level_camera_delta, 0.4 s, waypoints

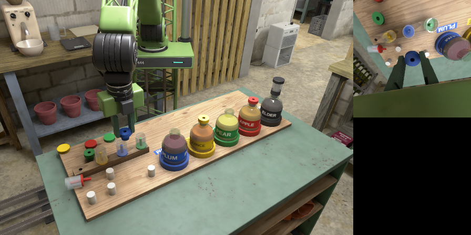R -138 486 607, 0 100 0, 84 0 54, 33. Base. Camera 638, 1 58 82, 100 -2 0

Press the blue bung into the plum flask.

R598479526499500500467 B500501500
